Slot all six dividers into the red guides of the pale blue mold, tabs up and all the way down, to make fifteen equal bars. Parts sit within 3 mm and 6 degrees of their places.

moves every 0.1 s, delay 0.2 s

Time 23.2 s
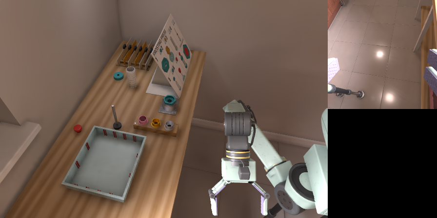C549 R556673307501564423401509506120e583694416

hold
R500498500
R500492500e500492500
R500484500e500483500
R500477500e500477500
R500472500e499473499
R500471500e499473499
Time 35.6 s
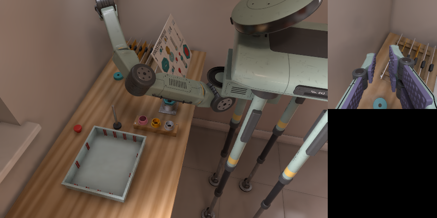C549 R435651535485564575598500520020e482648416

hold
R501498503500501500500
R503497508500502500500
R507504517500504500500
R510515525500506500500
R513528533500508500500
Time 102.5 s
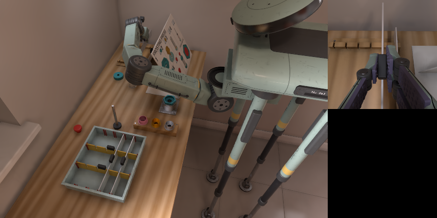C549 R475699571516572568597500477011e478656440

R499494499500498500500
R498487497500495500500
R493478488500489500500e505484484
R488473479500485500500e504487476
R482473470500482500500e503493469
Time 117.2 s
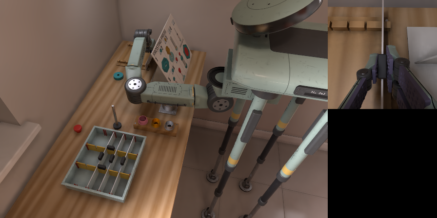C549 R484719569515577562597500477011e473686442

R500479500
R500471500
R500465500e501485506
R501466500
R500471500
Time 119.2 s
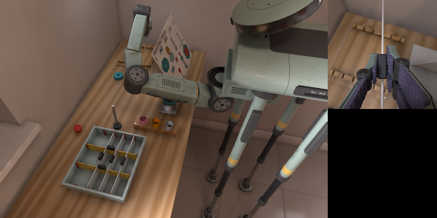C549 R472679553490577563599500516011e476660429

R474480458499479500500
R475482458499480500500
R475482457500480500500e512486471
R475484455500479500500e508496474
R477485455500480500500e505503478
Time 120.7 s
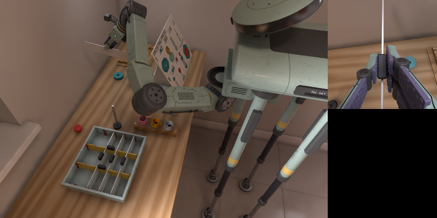C549 R438657481439577519530500595011e493648389

R487497448500479500500
R488499449499479500500
R489501447499479500500
R490502447500480500500
R491503448500480500500
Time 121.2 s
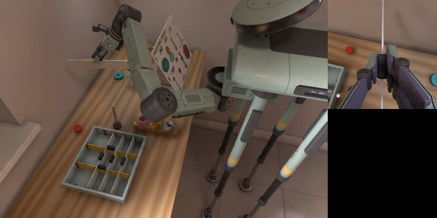C549 R431656454436577496494500600011e501645380

R493504448500479500500e512500488
R494506447500479500500
R495508448500480500500
R496510449499480500500
R497513449499479500500e514497490
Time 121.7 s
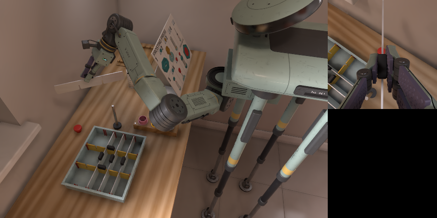C549 R427659427442577474459499591011e508645372

R498516450500480500500e514497491
R499518451500480500500e511501491
R500522451500479500500
R500527456500480500500
R501531459500480500500
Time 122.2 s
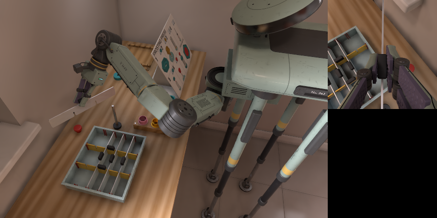C549 R426668401455577454428500570011e515646367

R502536463500479500500
R502540469500480500500
R502545476500480499500
R502544485500482500500e490511502
R502537491500485500500e491503505
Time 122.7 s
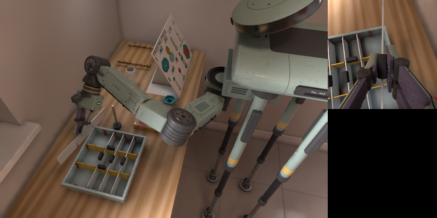C549 R427688383475577442408500539011e513653364

R501525496500490500500e493501505
R500514499500494500500
hold
hold
hold
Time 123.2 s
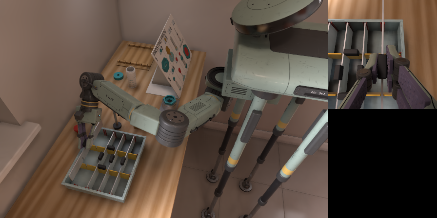C549 R427700380485577438403500523011e510655366

hold
R500508501
R500515501
R500518501
R500515500
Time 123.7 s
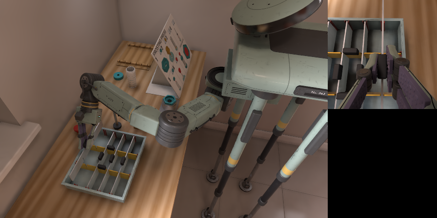C549 R427703380485577438403500523011e510656365

R501512500
R501509500
R500507500
R500508500
R500511500
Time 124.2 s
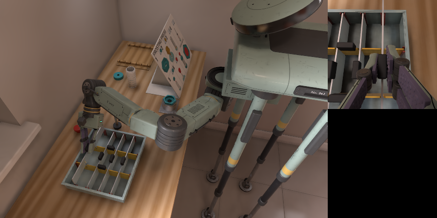C549 R428709380485577438403500523011e509659365

R500513500
R500514500e499499501
R500514500e499493503
R500513500e500495502
R500511500
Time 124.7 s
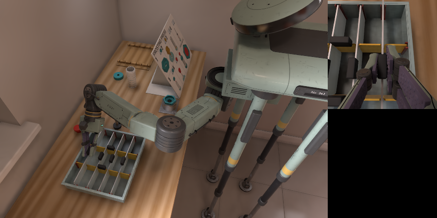C549 R427715380485577438403500523011e509659365

R500508500
R500505500500500500510
R500503500500500500509
hold
hold
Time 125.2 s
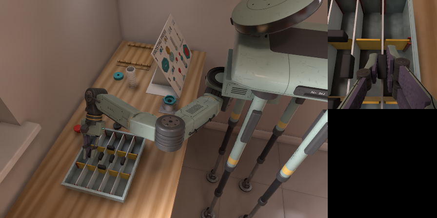C549 R427719380485577438403500523016e508660365

hold
hold
hold
R501494500
R501486500
R500472500
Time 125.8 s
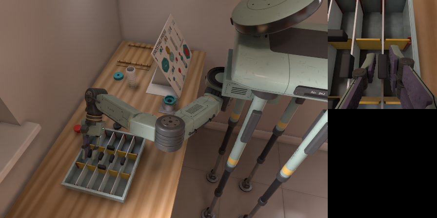C549 R427719380485577438403500523020e509660365

R500461502500500500540
R501451508
R503448514
R505453521
R505461523
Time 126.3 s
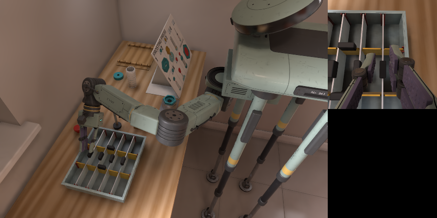C549 R428701382485577438403500523026e510650368

R504474518
R503485512
R502494506
R500498501
hold
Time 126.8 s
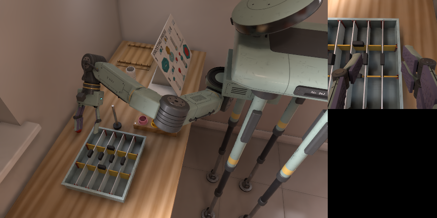C549 R430686391485577438403500523060e509644373

hold
hold
hold
hold
hold
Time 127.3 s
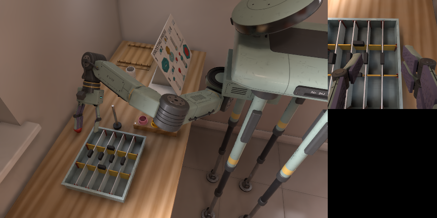C549 R430686391485577438403500523060e509644373

hold
hold
hold
hold
hold
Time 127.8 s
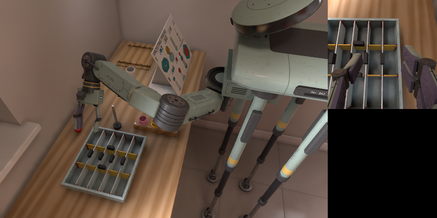C549 R430686391485577438403500523060e509644373

done
